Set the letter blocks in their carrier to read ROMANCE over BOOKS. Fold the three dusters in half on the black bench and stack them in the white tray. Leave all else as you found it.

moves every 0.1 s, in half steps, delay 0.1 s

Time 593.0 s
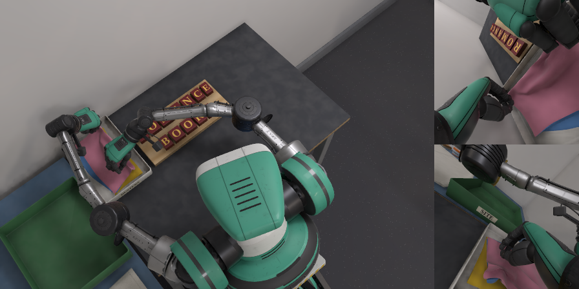C563 R404861407480597483425474439000t515540625i524551625m506551625r490540566l478539559e513827441 L373859445468593519423486438000t515458624i524450625m506450625r490460564l479461558e408831355

Rt501512496i498494498m499494497r500500497l501500498 Lt500497499r500500497l500500498
Rt501512495i498493498m499494497 Lr500499498l500499498
R500502500t500503499i500498499m500498499r500500497l501500497 L502502500i500502499
R500506500r500500497l500500498 L502504500
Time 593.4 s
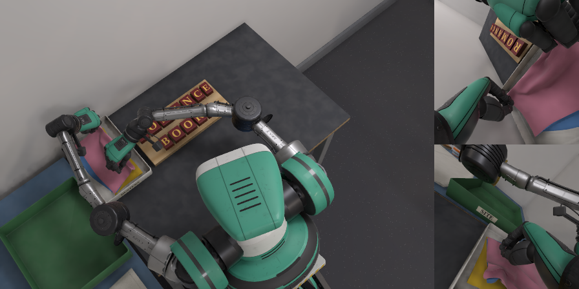C563 R404861407480597483425474439000t515543624i523550625m505549625r490540563l479540557e513827441 L373859445468593519422486438000t515459624i523450626m506450625r490459561l479460555e408831355

R502508500r500500497l500500498 L502508500
R502510500r500501498l500501498 L502508500
R502510500i499498500 L502510500
R500510500 L500510500
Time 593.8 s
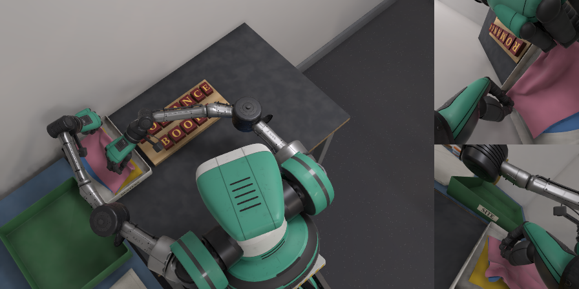C563 R404863407480597483425474439000t515541624i524550625m506550625r490541560l479540555e513828441 L373861445468593519422486438000t514460624i523453625m506450625r490459561l479460555e408832355

R500510500 L500510500
R502508502l500500501 L502508500
R506506506 L502508500
R509504507 L502510502
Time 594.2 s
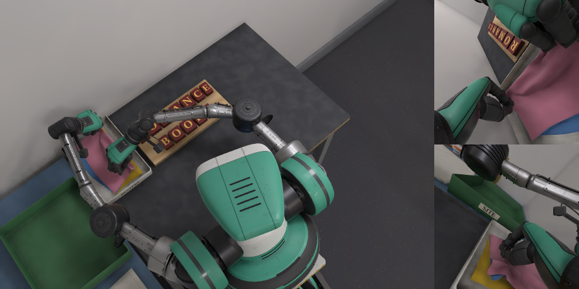C563 R404865408480597483426474439000t515541624i524550626m506550625r490541560l479541555e513829441 L374863445468593519422486438000t514460624i523453625m506450625r490459561l479460555e408833354

R509504507 L504510502t501496499i500499500
R507504508 L504508504
R507502508i499497499m500497500 L504506504
R509502507t501511496i498494498m499494498 L506506504e498498496
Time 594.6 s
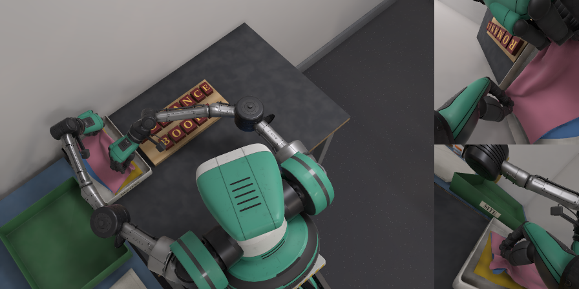C563 R406866409480597483426474439000t515541624i524550626m506550625r490541560l479541555e515830443 L374866446468593519422486438000t514460624i523452625m506450625r490459561l479460555e408834354

R509500507t502518492i497490496m499490495r500501499l500500499 L506506504t501495499i500501500m500502500
R509500509t502519492r500501498l500501498 L506504504t502487495i499505498m499505497
R509500507r500501497 L508504505t503480492i498509497m499509496r500499498l500500499
R509500507l500501498e508492505 L508502505t503480492i497510496m499509495r500499497l500499498
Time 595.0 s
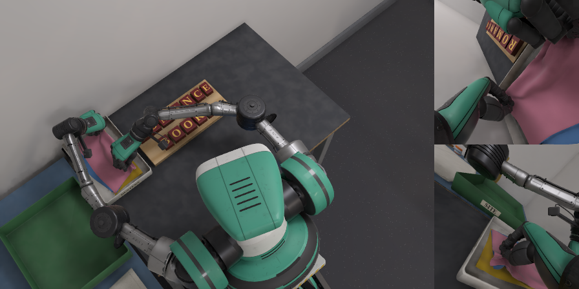C563 R407866411480597483425474439000t515542623i523549625m507548625r490542559l478541554e517831444 L376867447468593519423486438000t515458624i524452625m506451624r490459561l479460555e408834354

R506500506r499501498l500500498e506490504 L506500504
R504498504r499501498e504496502 L504500502r500499498l500499498
Re502500502 L502500502r500499498
R502500502 L502500502
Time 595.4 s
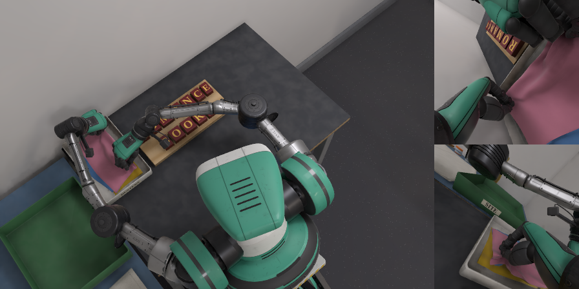C563 R409866412480597483425474439000t516542624i523549625m508548625r490543556l478541552e518830445 L377867448468593519422486438000t515457624i524453625m506452624r490458558l478458552e408834354

Ll500500499
hold
hold
Lr499499499
